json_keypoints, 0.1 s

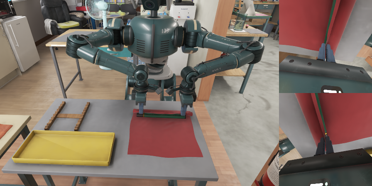R 376 -44 41, 0 0 -100, 100 1 0, 6. L 375 164 42, -1 1 -100, -100 0 1, 5. Base. Camera 1064 -5 595, -84 -6 -55, -7 100 0
{"right": {"points": [375.9, -44.7, 161.4, 363.0, -44.4, 41.4, 388.6, -44.2, 41.3]}, "left": {"points": [375.6, 163.1, 161.5, 362.5, 163.9, 41.6, 387.2, 163.9, 41.4]}, "base": [0.0, 0.0, 0.000]}

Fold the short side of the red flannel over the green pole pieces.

{"right": {"points": [380.4, -44.4, 157.4, 362.9, -44.1, 37.4, 397.7, -43.8, 37.3]}, "left": {"points": [379.2, 163.8, 157.5, 361.0, 164.6, 37.6, 395.8, 164.7, 37.4]}, "base": [-0.1, -0.1, 0.000]}
